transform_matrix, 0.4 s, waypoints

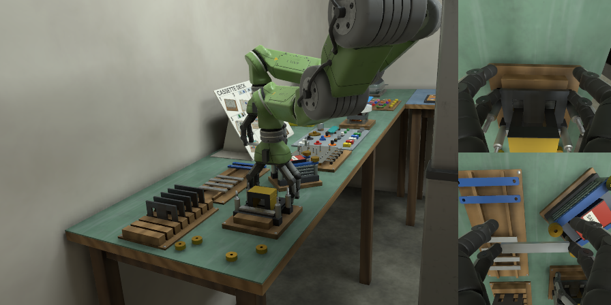R 433 -217 129, 0 0 -100, -100 -1 0, 90, tips 18 -53 146, 18 53 146, -18 54 147, -18 -54 147. L 312 -18 45, 0 0 -100, -100 0 0, 96, tips 18 56 147, 18 -56 147, -18 -54 147, -18 54 147. Base. Camera -119 898 464, 50 -82 -28, -86 -50 -7
right matrix: 0.007 -1.000 -0.001 0.433 -1.000 -0.007 0.000 -0.217 0.000 0.001 -1.000 0.129; gripper: 0.090; thumb: 0.018 -0.053 0.146; index: 0.018 0.053 0.146; middle: -0.018 0.054 0.147; ring: -0.018 -0.054 0.147
left matrix: 0.003 -1.000 0.004 0.312 -1.000 -0.003 0.002 -0.018 -0.002 -0.004 -1.000 0.045; gripper: 0.096; thumb: 0.018 0.056 0.147; index: 0.018 -0.056 0.147; middle: -0.018 -0.054 0.147; ring: -0.018 0.054 0.147
base: 0.000 0.000 0.000

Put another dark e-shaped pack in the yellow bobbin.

right matrix: 0.006 -1.000 -0.004 0.434 -1.000 -0.006 -0.005 -0.216 0.005 0.004 -1.000 0.129; gripper: 0.091; thumb: 0.018 -0.053 0.147; middle: -0.018 0.044 0.147; ring: -0.018 -0.044 0.147
left matrix: -0.013 -1.000 0.003 0.313 -1.000 0.013 0.007 -0.018 -0.007 -0.003 -1.000 0.044; gripper: 0.106; thumb: 0.018 0.061 0.147; index: 0.018 -0.061 0.147; middle: -0.018 -0.058 0.148; ring: -0.018 0.057 0.148
